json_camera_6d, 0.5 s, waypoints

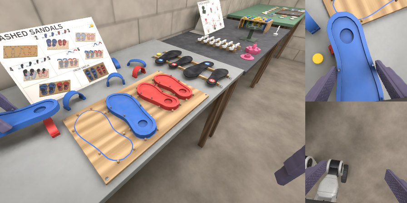R 332 167 286, 0 75 66, 96 18 -20, 128. L -427 49 434, 29 72 63, 48 47 -75, 84. Base. Camera 435, 0 -75 -66
{"right": {"position": [0.332, 0.167, 0.286], "rotation": [0.264, -0.638, 0.723, 0.964, 0.175, -0.198], "gripper": 0.128}, "left": {"position": [-0.427, 0.049, 0.434], "rotation": [0.830, -0.519, 0.205, 0.476, 0.467, -0.746], "gripper": 0.084}, "base": [0.000, 0.000, 0.000]}

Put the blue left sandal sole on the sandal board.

{"right": {"position": [0.332, 0.167, 0.286], "rotation": [0.264, -0.637, 0.724, 0.964, 0.176, -0.197], "gripper": 0.128}, "left": {"position": [-0.310, 0.063, 0.456], "rotation": [0.948, -0.061, -0.314, -0.235, 0.534, -0.812], "gripper": 0.075}, "base": [0.000, 0.000, 0.000]}
